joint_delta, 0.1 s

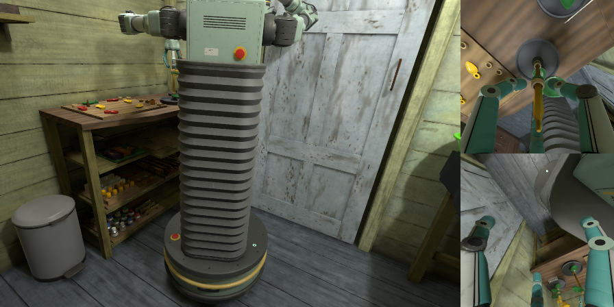R joints 103 27 -49 140 -98 138 162, 239 -137 1171, 0 0 -100, 0 100 0, 142, tips 0 -82 147, 71 41 147, -71 41 147. L joints 92 55 -83 91 -131 122 -43, 520 367 1026, 1 0 -100, 80 -60 1, 41, tips 0 29 146, 24 -14 146, -25 -14 147. Torso joints 385. Base. Camera -997 -95 1117, 92 5 -39, 8 -100 6

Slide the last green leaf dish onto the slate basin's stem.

Ri500500500 L571492477481503558459499t500500500i500500500m501500500 B500500500
